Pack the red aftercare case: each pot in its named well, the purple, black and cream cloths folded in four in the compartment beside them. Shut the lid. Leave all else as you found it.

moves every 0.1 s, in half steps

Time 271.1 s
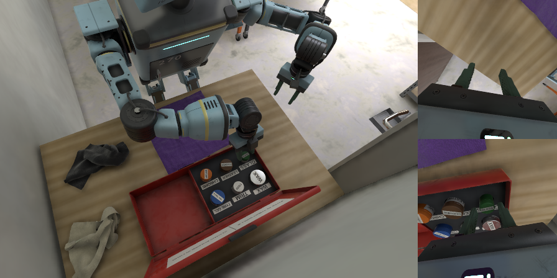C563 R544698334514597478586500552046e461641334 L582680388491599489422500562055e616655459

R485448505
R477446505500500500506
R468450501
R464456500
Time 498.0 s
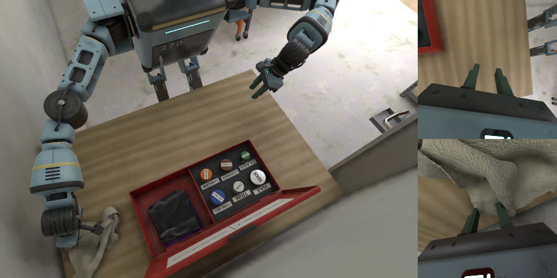C563 R399717270476597498509500400038e404648346 L553680393458591495489500599036e615628462

R500510500
R500504500500500500497
hold
hold
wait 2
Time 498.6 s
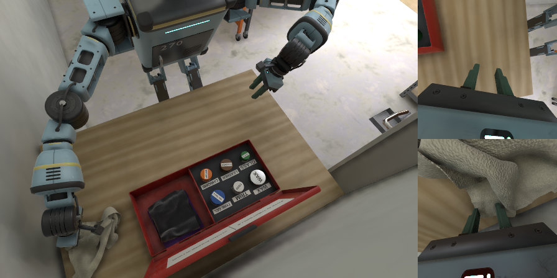C563 R399717270476597498509500400035e405649346 L553680393458591495489500599036e615628462

R501504498498498499494
hold
R501506498500500500500
hold
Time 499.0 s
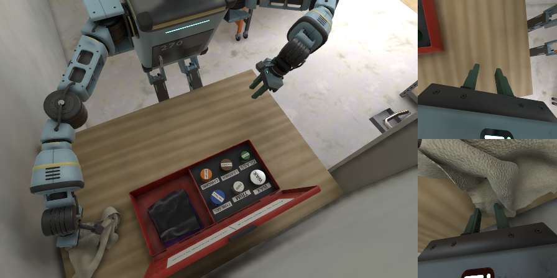C563 R399717270476597498510500400029e404649346 L553680393458591495489500599036e615628462

R500504500500500500492
hold
hold
hold
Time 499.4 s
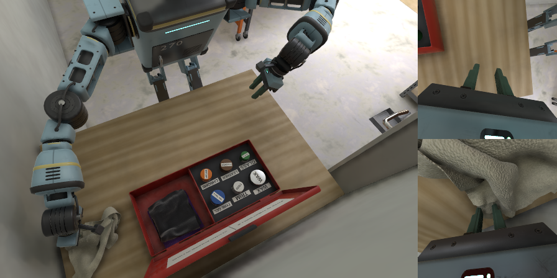C563 R399717270476597498510500400022e404649346 L553680393458591495489500599036e615628462

R501506498500500500493
hold
hold
hold
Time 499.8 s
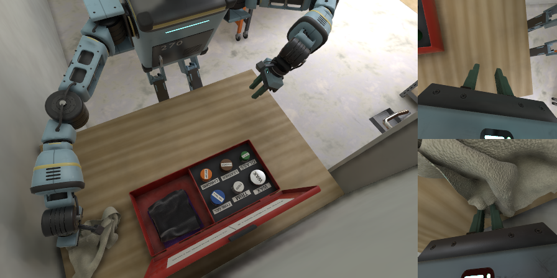C563 R399717270476597498510500400015e405649346 L553680393458591495489500599036e615628462

R500504500500500500494
hold
hold
hold
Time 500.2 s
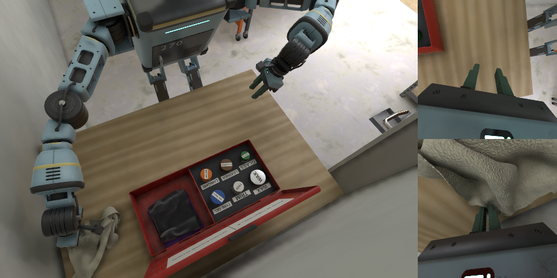C563 R399717270476597498510500400008e404649346 L553680393458591495489500599036e615628462

R500504500500500500495
hold
hold
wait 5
R503492503
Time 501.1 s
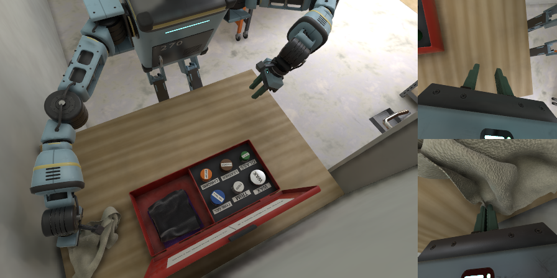C563 R399717270476597498510500400003e404649346 L553680393458591495489500599036e615628462

R506478506
R509460512
R512450515e462460510
R511444517
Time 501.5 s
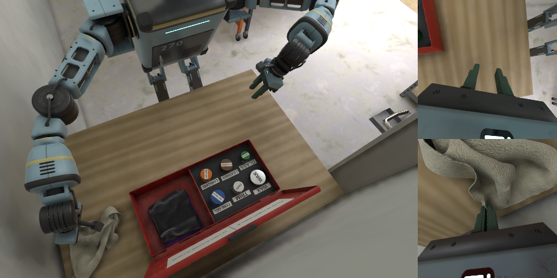C563 R401710272476597498510500400003e398643347 L553680393458591495489500599036e615628462

R513444517500500500500
R514446515
R514446515
R513446517
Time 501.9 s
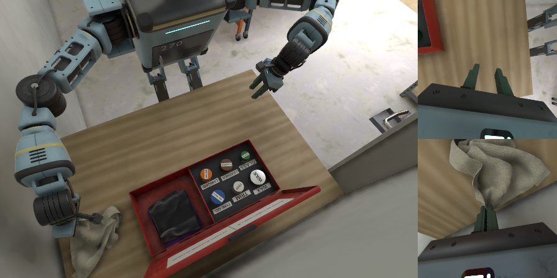C563 R404698275476597497510500400003e392636349 L553680393458591495489500599036e615628462

R515446518
R517442519496498499500
R518436521491494497500
R519430524487492493500
